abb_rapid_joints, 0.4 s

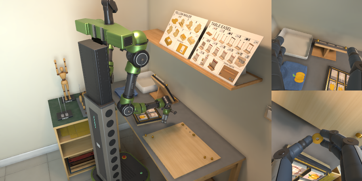R joints 14 -22 109 26 -64 136, 341 -240 79, -14 2 -99, -90 -43 11, 13, tips 0 -16 145, 12 15 147, -12 14 146. L joints 44 8 139 86 -112 83, 474 324 516, 81 -18 -55, -14 -98 11, 126, tips 0 75 145, 12 -74 147, -12 -74 147. Torso joints 746. Base. Camera -790 -1274 1268, 54 67 -50, 77 -64 -3
T_ROB_R: MoveAbsJ [13.7,-22.1,108.7,26.2,-64.0,135.7], vmax, fine, tool0;
T_ROB_R: g_MoveTo 13.3;
T_ROB_R: Set_thumb [0.0,-16.2,144.8];
T_ROB_R: Set_index [11.5,14.8,146.8];
T_ROB_R: Set_middle [-11.5,13.6,146.2];
T_ROB_L: MoveAbsJ [43.8,8.3,139.5,86.3,-112.1,83.2], vmax, fine, tool0;
T_ROB_L: g_MoveTo 126.1;
T_ROB_L: Set_thumb [0.0,75.2,145.4];
T_ROB_L: Set_index [11.5,-74.1,146.5];
T_ROB_L: Set_middle [-11.5,-74.1,146.5];
Set_torso [745.8];
Set_base [0.0,0.0,0.0];

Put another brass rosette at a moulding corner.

T_ROB_R: MoveAbsJ [-18.0,-32.6,115.8,26.7,-57.9,136.0], vmax, fine, tool0;
T_ROB_R: g_MoveTo 0.2;
T_ROB_R: Set_thumb [0.0,-8.8,142.1];
T_ROB_R: Set_index [11.5,7.7,144.5];
T_ROB_R: Set_middle [-11.5,7.6,144.3];
T_ROB_L: MoveAbsJ [43.7,8.4,139.4,86.2,-112.1,83.2], vmax, fine, tool0;
Set_base [0.1,0.0,0.0];
